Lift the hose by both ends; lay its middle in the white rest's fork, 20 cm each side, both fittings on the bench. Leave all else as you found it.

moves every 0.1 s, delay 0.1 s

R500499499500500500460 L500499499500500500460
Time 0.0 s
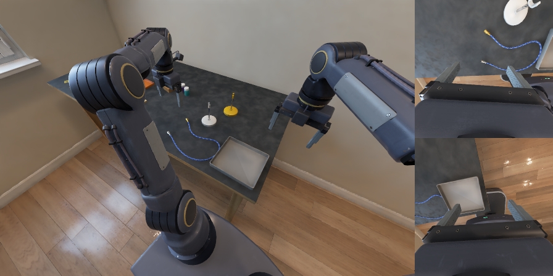C550 R563592332500600500577500437110e571539254 L458602392500600500577500437110e454537314

R496501500501499500460 L501500499500499500460
R490503503502497501460 L501502500500497500460
R478507508505493502500 L502504501501494500500
R466511513507490503460 L504507502501491500460
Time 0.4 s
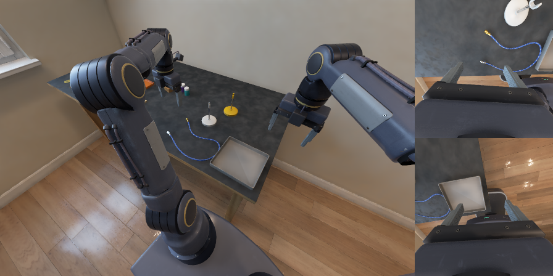C550 R560593333499600502579502439089e570539254 L458603392500600500579500439088e455537314

R458514516509488503462 L505509503501489500464
R454515518510487504500 L505510504501488500500
R453516518510486503500 L505510504501488500500
R453515518510486503500 L506510504501488500500
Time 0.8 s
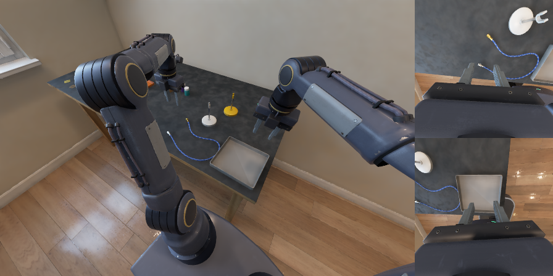C550 R542600340493599514588512455044e568540256 L460607394500600501588501452045e455538315

R453515518511486502500 L506510504501488500500
R452515519512486502500 L506510504501487500500
R453515518512487501500 L505509503501487500500
R453515518512487501500 L505510503501487500500
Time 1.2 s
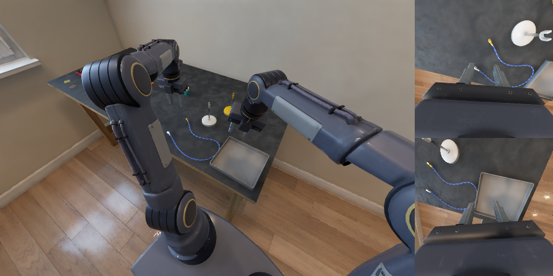C550 R523606349487596526595520475044e563541261 L462612396500600502595501469045e457538318

R454514518512487501500 L505510504501488500500
R453514519512486500500 L505510504501488500500
R453514519512487500500 L505510504501488500500
R453514519513488499500 L505510504501488500500
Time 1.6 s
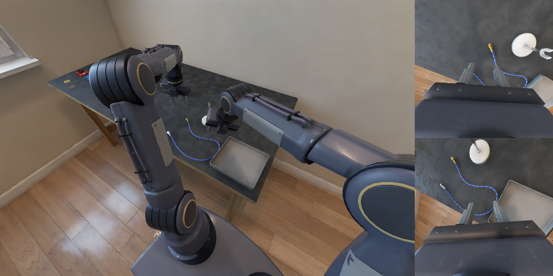C550 R503613356480590538597522497044e556544267 L464616398499600503599501486045e458539320

R453514518513488499500 L506510504501487500500
R453514518513488498500 L505510504501487500500
R454514519514488498500 L505509504501488500500
R453514519514488498500 L505510504501488500500
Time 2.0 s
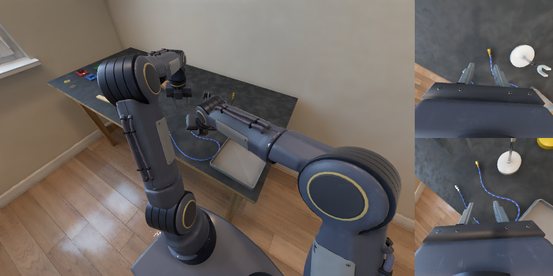C550 R484619364475583549597519518044e546550273 L466621400498600504600501504045e460540323

R453514519514489497500 L506510504502487500500
R453514519514490497500 L505510504502487500500
R454513518514490497500 L505510503501488499500
R456513517514490496500 L505510504501489499500
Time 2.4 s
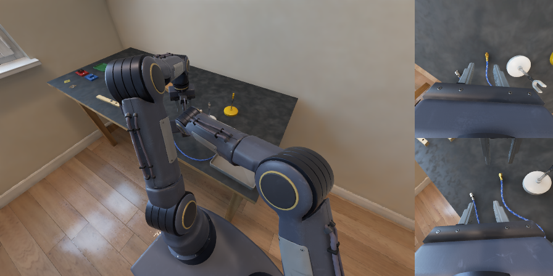C550 R464625372469574560593510536044e532558279 L469626402498600505597501522045e462541325

R465510514512492496500 L504507503501491500500
R475507510509495498500 L503504502501493500500
R488502506505498499500 L502502500
L501500499500498500500
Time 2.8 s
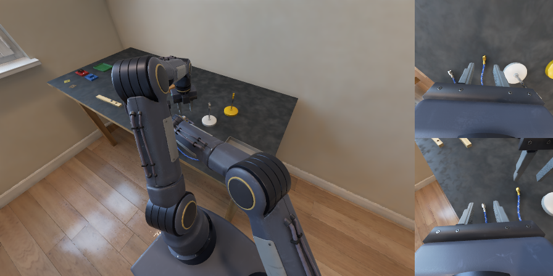C550 R451629378465566567589501545044e521567281 L470629404498600506594500534045e463543327

hold
hold
R500499499
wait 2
L500498497
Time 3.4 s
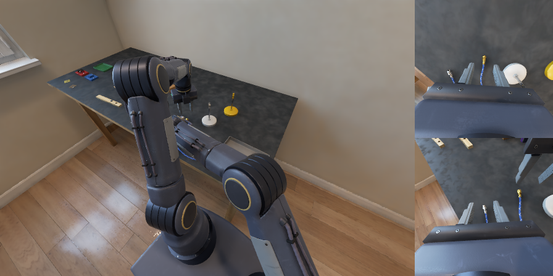C550 R450629378466566567589500546044e520568282 L470629404497600506594500535045e464543327

hold
hold
hold
R500502500 L500503499
R499506502 L500507499
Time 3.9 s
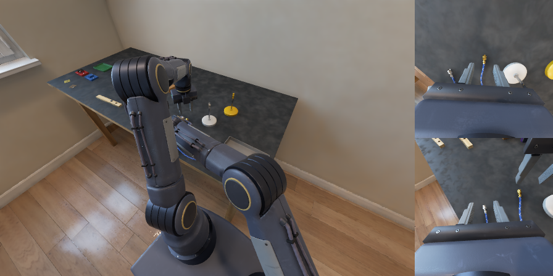C550 R450630378466566567589500546044e520568282 L470629404497600506594500535045e463542327

R497513504 L500515499
R496517506500499500500 L500521499
R496520506 L500524499
R497520505 L500523499
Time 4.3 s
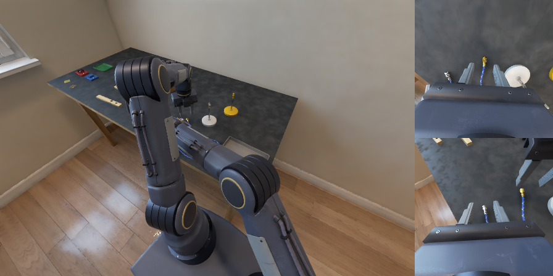C550 R449635380465566567589500546044e518572284 L470635404497600505594500535045e464544329

R498517502 L500519499501500500500
R499513500 L500515499
R500508500 L500509499
R500506499 L500505498
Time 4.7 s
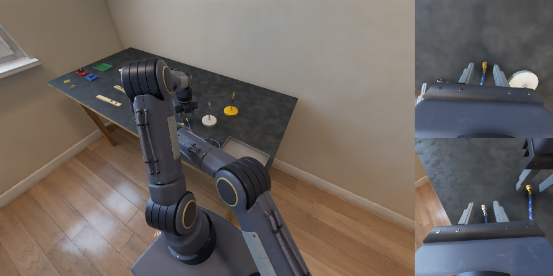C550 R448642382465566567589500546044e516577286 L470643404497600506594500535045e465546332

R500502499
L501499499
hold
R500500498500500500460 L500499499500500500460
R500500498500500500460 L500499499500500500460
R500500498500500500460 L500499499500500500460
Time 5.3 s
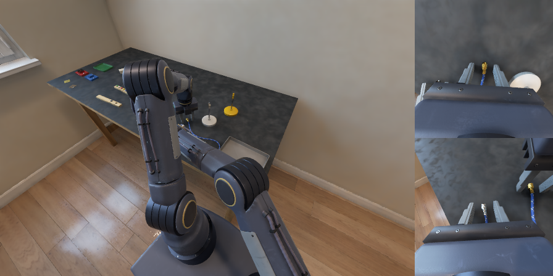C550 R448643382465566567589500546044e516578286 L470645404497600506594500535045e465546333

hold
R500500499500500500460
L500499499500500500468
hold
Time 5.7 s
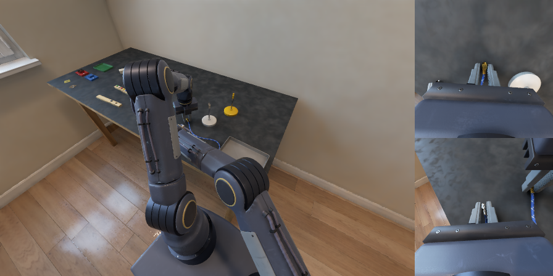C550 R448643382465566567589500547011e516578286 L470645404497600506594500535012e465546333

hold
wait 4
R501494499 L500493499
R502486500500501500500 L499486499
R510475503502503500500e508490498 L494474499499499500500
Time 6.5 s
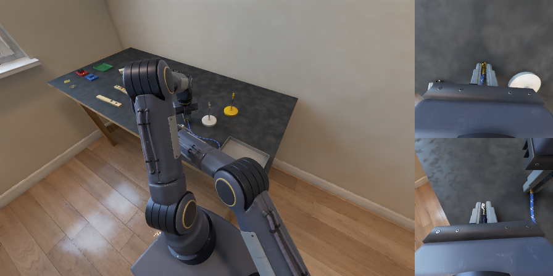C550 R448643382465566567589500546011e516578286 L470644404498600506594500535011e465546332

R519470506504505501500e510484496 L487465497498498500500
R532471511506507502500e511479493 L479461496497496500500
R541474514507508502500e509478491 L473463494497495500500
R547475514507509502500 L471467492497496499500
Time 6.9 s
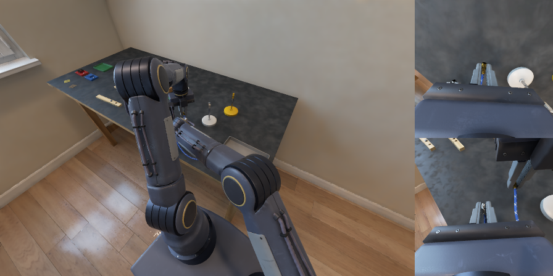C550 R456633385469562572591499541011e520571284 L465632403497600503593501538011e463543328

R550473513507509502500 L471468490497496499500
R549474512506508502500 L473472489497496500500
R550473512506507501500 L473474488498496501500
R552473512506506501500 L474476487499496501500
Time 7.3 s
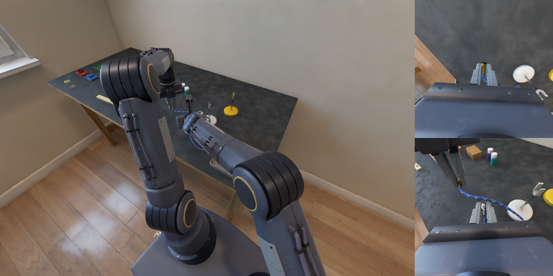C550 R475623391476554581596499529011e524562279 L454619400498600499590502543011e459541324

R551473512507505502500 L475477487499497500500
R550474512507505502500 L477479488499497500500
R549474512506505502500 L478482489499496500500
R549474513506505502500 L479483490500496500500
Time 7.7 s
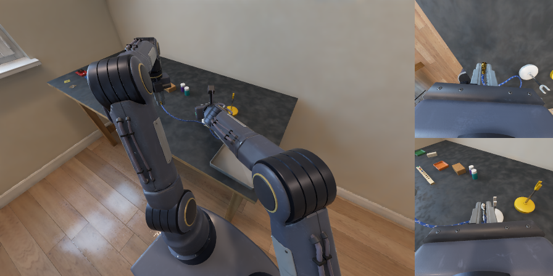C550 R496612397481546587598499522011e531556276 L443610395498600497588503548011e456540320

R550474513506504502500 L481484490500496500500
R549474514507504502500 L483484492500496500500
R549474515507504503500 L484485494500496500500
R547475517507504503500 L485487496501496500500
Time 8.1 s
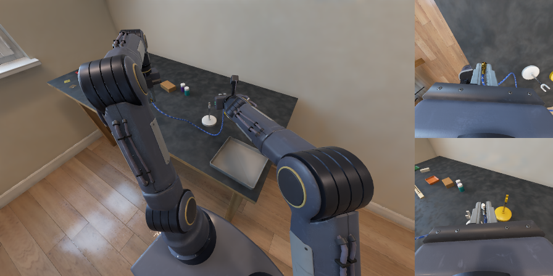C550 R517602403485538591599500516011e540553276 L435603392498600497585503553011e455539317

R548475518508503502500 L487488498501495501500
R548476520508503502500 L489489501501495501500
R547477522508503503500 L491491504501494500500
R544479525509503504500 L494493508501494500500
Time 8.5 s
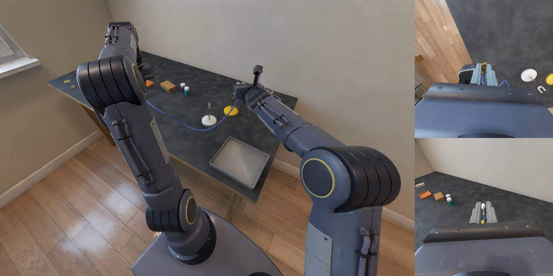C550 R536592411489527596599503511011e553555279 L429599391498600498581503558011e454539318

R543479527510503503500 L497493512502493500500
R540480530510503503500 L500495516502493500500
R537481530510503504500 L503496519502493500500
R530486524508502504500 L504498517502495501500
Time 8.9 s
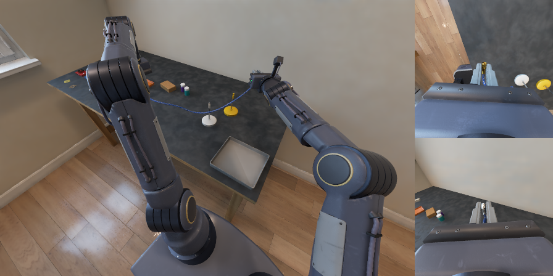C550 R553583422492515599600506507011e567567287 L428596397498600500575501566011e454541322

R522491516506501502500 L504498512501496500500
R512495507503501501500 L503498506501498500500
R504498502
R499498499501500500500
